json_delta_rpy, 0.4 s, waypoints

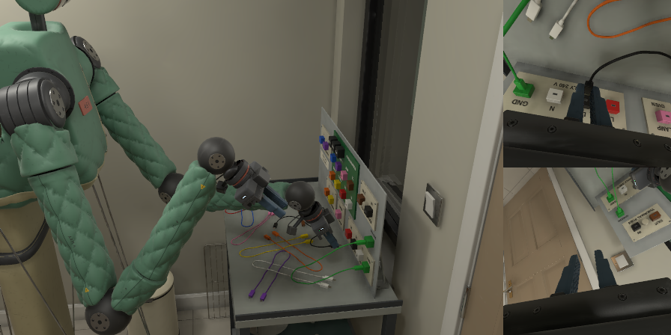R 667 -401 367, 72 -7 -69, 29 93 21, 24. L 872 -174 92, 53 0 -85, -1 100 0, 10. Base. Camera 501 -1434 983, 8 90 -44, 99 -10 -2

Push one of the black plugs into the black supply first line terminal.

{"right": {"position": {"x": -1.4, "y": 0.2, "z": 0.9}}, "left": {"position": {"x": 24.9, "y": 1.6, "z": -4.8}, "rotation": {"roll": -0.2, "pitch": 0.1, "yaw": 0.1}, "grip": 0.00}, "base": {"forward": 0.1, "left": -0.1, "turn_left": 0.0}}
